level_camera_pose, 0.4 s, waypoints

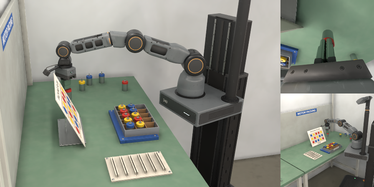R -348 643 1556, 0 100 0, -79 0 61, 2. Base. Camera 770, 1 40 92, 100 -3 0
R413661639500600500421500561002 B500500500

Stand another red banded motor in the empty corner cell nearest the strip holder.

R431651629500600500430500571001
